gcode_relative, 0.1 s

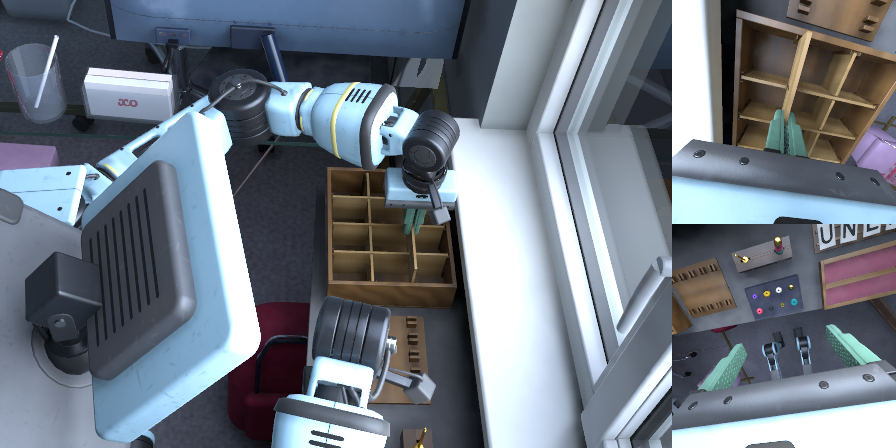R 495 -63 259, 0 0 -100, 0 -100 0, 110. L 635 372 96, 0 0 -100, -100 -1 0, 3. Base. Camera 422 -515 1228, 6 61 -79, 100 -1 7

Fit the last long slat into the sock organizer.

T2 G91 G1 X0.1 Y0.0 Z-6.8 A0.0 B0.0 C0.0 S0.0
